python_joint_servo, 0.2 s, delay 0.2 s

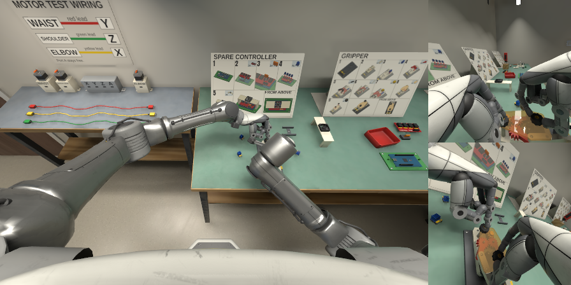R joints 8 23 -37 122 -16 -106 76, 494 -244 915, 4 -3 -100, 76 -64 4, 9, tips 17 33 122, 18 68 123, 7 48 68, -11 47 61. L joints 55 13 -65 74 101 -33 -14, 568 -223 930, -39 -51 -76, -48 82 -31, 0, tips 23 -48 87, 18 -54 135, 7 -47 80, -11 -43 71. Torso joints 843. Base. Head 0 55. Camera 124 1 1531, 57 0 -82, 0 -100 0
right.servo_j([0.138, 0.409, -0.654, 2.137, -0.287, -1.858, 1.324])
right.gripper.move(0.009)
right.move_thumb(0.017, 0.033, 0.122)
right.move_index(0.018, 0.068, 0.123)
right.move_middle(0.007, 0.048, 0.068)
right.move_ring(-0.011, 0.047, 0.061)
left.servo_j([0.967, 0.226, -1.131, 1.289, 1.762, -0.572, -0.237])
left.gripper.move(0.000)
left.move_thumb(0.023, -0.048, 0.087)
left.move_index(0.018, -0.054, 0.135)
left.move_middle(0.007, -0.047, 0.080)
left.move_ring(-0.011, -0.043, 0.071)
torso.move(0.843)
base.move(0.000, 0.000, 0.000)
head.move(0.001, 0.959)

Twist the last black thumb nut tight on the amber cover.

right.servo_j([0.133, 0.436, -0.657, 2.155, -0.257, -1.817, 1.284])
right.gripper.move(0.007)
right.move_ring(-0.011, 0.046, 0.061)
left.servo_j([0.966, 0.216, -1.133, 1.269, 1.761, -0.575, -0.247])
left.move_thumb(0.023, -0.047, 0.087)
left.move_index(0.015, -0.067, 0.137)
head.move(0.003, 0.959)
